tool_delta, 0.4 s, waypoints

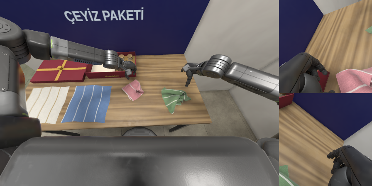R 281 460 369, 0 100 0, 0 0 100, 71, tips 15 -12 123, 15 105 124, 6 44 74, -10 40 66, -21 39 59. L -57 502 419, 0 100 0, -67 0 -75, 24, tips 15 -19 124, 15 -72 126, 6 -43 74, -10 -40 66, -22 -39 59. Base. Head 0 60. Camera 612, 0 87 49, 100 0 0

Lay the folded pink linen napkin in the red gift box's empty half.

R500500500500500500499t500500500i500501499m500500500r500500500l500500500 L512464549500500515499t500498500i500499500m500499500r500500501l500500500 B500500500
